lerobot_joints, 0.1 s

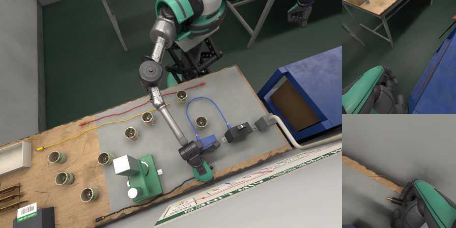R joints 92 62 -100 55 -74 42 -168, 630 -492 797, -4 29 -96, 94 -30 -13, 13, tips 17 27 106, 18 66 106, 6 44 74, -10 40 66, -21 39 60. L joints 144 69 -122 126 -88 104 11, 433 308 982, 50 -8 -86, 59 -70 40, 13, tips 17 -27 106, 17 -67 107, 7 -43 74, -10 -41 66, -22 -39 59. Torso joints 197. Base. Camera 607 -615 1609, -35 19 -92, 63 77 -8
{"right_j1.pos": 92.4, "right_j2.pos": 61.7, "right_j3.pos": -100.0, "right_j4.pos": 55.5, "right_j5.pos": -73.6, "right_j6.pos": 42.0, "right_j7.pos": -168.3, "right_grip.pos": 14, "right_thumb_x.pos": 17.3, "right_thumb_y.pos": 26.6, "right_thumb_z.pos": 106.2, "right_index_x.pos": 17.6, "right_index_y.pos": 65.6, "right_index_z.pos": 106.5, "right_middle_x.pos": 6.0, "right_middle_y.pos": 43.8, "right_middle_z.pos": 74.0, "right_ring_x.pos": -9.9, "right_ring_y.pos": 40.1, "right_ring_z.pos": 66.1, "right_little_x.pos": -21.1, "right_little_y.pos": 38.8, "right_little_z.pos": 60.0, "left_j1.pos": 143.7, "left_j2.pos": 68.7, "left_j3.pos": -122.1, "left_j4.pos": 126.3, "left_j5.pos": -88.3, "left_j6.pos": 103.7, "left_j7.pos": 11.4, "left_grip.pos": 14, "left_thumb_x.pos": 17.4, "left_thumb_y.pos": -26.8, "left_thumb_z.pos": 106.1, "left_index_x.pos": 17.2, "left_index_y.pos": -67.3, "left_index_z.pos": 107.5, "left_middle_x.pos": 6.5, "left_middle_y.pos": -43.1, "left_middle_z.pos": 74.3, "left_ring_x.pos": -9.8, "left_ring_y.pos": -40.6, "left_ring_z.pos": 66.0, "left_little_x.pos": -21.7, "left_little_y.pos": -39.1, "left_little_z.pos": 59.4, "t1.pos": 196.6, "forward.pos": 0.0, "left.pos": 0.0, "turn_left.pos": 0.0}

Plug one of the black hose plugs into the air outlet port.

{"right_j1.pos": 92.2, "right_j2.pos": 61.4, "right_j3.pos": -100.1, "right_j4.pos": 55.0, "right_j5.pos": -73.3, "right_j6.pos": 42.4, "right_j7.pos": -168.4, "right_grip.pos": 12, "right_thumb_x.pos": 17.3, "right_thumb_y.pos": 29.6, "right_thumb_z.pos": 106.3, "right_index_x.pos": 17.6, "right_index_y.pos": 64.6, "right_index_z.pos": 108.5, "right_middle_x.pos": 5.9, "right_middle_y.pos": 43.9, "right_middle_z.pos": 74.0, "right_ring_x.pos": -9.9, "right_ring_y.pos": 40.6, "right_ring_z.pos": 65.9, "right_little_x.pos": -20.9, "right_little_y.pos": 38.7, "right_little_z.pos": 60.0, "left_j1.pos": 143.6, "left_j2.pos": 68.5, "left_j3.pos": -122.1, "left_j4.pos": 126.2, "left_j5.pos": -88.3, "left_j6.pos": 103.6, "left_j7.pos": 11.4, "left_grip.pos": 14, "left_thumb_x.pos": 17.3, "left_thumb_y.pos": -26.5, "left_thumb_z.pos": 106.6, "left_index_x.pos": 17.0, "left_index_y.pos": -67.6, "left_index_z.pos": 108.1, "left_middle_x.pos": 6.5, "left_middle_y.pos": -43.7, "left_middle_z.pos": 73.7, "left_ring_x.pos": -9.8, "left_ring_y.pos": -40.7, "left_ring_z.pos": 65.5, "left_little_x.pos": -21.3, "left_little_y.pos": -39.6, "left_little_z.pos": 59.0, "t1.pos": 196.3, "forward.pos": 0.0, "left.pos": 0.1, "turn_left.pos": 0.0}
